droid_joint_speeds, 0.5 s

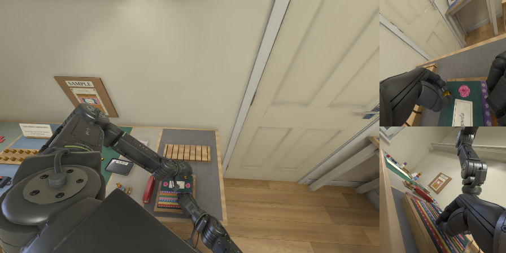R joints 11 9 -75 77 -23 7 36, 271 205 39, 17 62 -76, 20 73 65, 0, tips 7 36 101, 17 35 102, 3 43 106, -11 40 102, -23 40 92. L joints 62 62 -121 113 -7 -37 93, 376 236 50, 0 0 -100, -94 33 1, 9, tips 18 -28 103, 20 -51 104, 5 -49 103, -8 -34 51, -18 -33 46. Torso joints 868. Base. Head 33 46. Camera 118 46 739, 58 37 -72, 54 -84 0

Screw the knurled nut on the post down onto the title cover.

[0.00, 0.00, 0.00, 0.01, 0.00, 0.00, 0.00, 1.00, 0.000, -0.004, 0.001, 0.001, 0.000, 0.000, -0.001, 0.002, 0.000, 0.000, 0.000, 0.000, 0.000, 0.000, 0.000, -0.38, -0.08, 0.37, 0.21, 0.12, -1.05, 0.69, 0.84, 0.005, 0.055, 0.023, 0.006, -0.029, 0.009, 0.000, -0.024, 0.009, 0.000, 0.000, 0.002, -0.001, 0.000, 0.002, -0.001, 0.000, 0.000, 0.000, 0.00, 0.00]
